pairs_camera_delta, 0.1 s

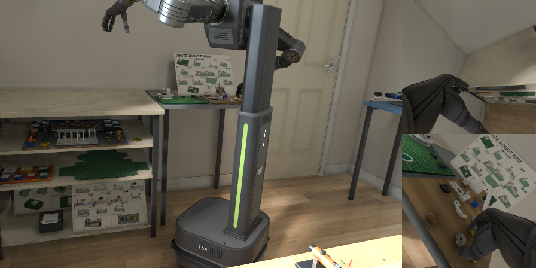R 252 -230 2092, -7 95 30, -57 -29 77, 21, tips 13 16 104, 13 63 105, 5 36 62, -8 34 55, -18 33 50. L -343 -428 1368, -6 95 29, 86 20 -46, 81, tips 13 10 103, 18 -89 104, 3 -90 105, -11 -90 102, -24 -88 86. Base. Camera 1205, 6 -96 -29

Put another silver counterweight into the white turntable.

R: position x=-1 y=+5 z=+1 rotation rx=+0.0 ry=+0.5 rz=+0.1 grip=-1 thumb thumb_x=+0 thumb_y=+0 thumb_z=+0 middle middle_x=+0 middle_y=+0 middle_z=+0 ring ring_x=+0 ring_y=+0 ring_z=+0 little little_x=+0 little_y=+0 little_z=+0 | L: position x=+0 y=+0 z=+0 rotation rx=+0.0 ry=+0.0 rz=-0.1 | base forward=+0 left=+0 turn_left=+0.0
